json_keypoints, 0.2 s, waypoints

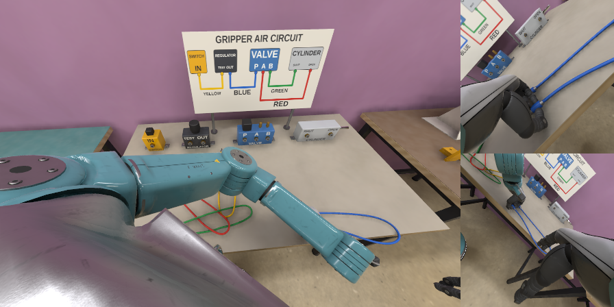R 330 -371 977, 0 0 -100, 73 68 0, 96, tips 15 -12 123, 21 106 124, 4 106 125. L 383 -72 855, 1 0 -100, -84 -55 -1, 3, tips 17 -34 106, 18 -60 107, 6 -44 74. Base. Head 34 49. Camera 117 44 1408, 55 37 -75, 56 -83 0
{"right": {"points": [330.4, -371.4, 1097.3, 287.8, -410.9, 977.3, 372.6, -331.7, 977.3], "thumb": [15.0, -12.0, 123.1], "index": [21.2, 105.6, 124.2], "middle": [4.1, 106.3, 125.3]}, "left": {"points": [382.0, -72.1, 975.3, 373.7, -78.1, 855.2, 393.0, -65.5, 855.4], "thumb": [17.4, -33.6, 106.1], "index": [18.2, -59.6, 107.3], "middle": [6.4, -43.6, 74.3]}, "base": [0.0, 0.0, 0.000], "head": [0.594, 0.851]}

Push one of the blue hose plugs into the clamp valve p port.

{"right": {"points": [330.6, -371.5, 1097.3, 288.0, -411.0, 977.3, 372.8, -331.9, 977.2]}, "left": {"points": [381.3, -72.2, 972.6, 373.6, -77.3, 852.6, 390.4, -66.4, 852.7], "thumb": [18.9, -41.9, 101.1], "index": [20.2, -50.7, 102.3], "middle": [6.4, -43.6, 71.8]}}
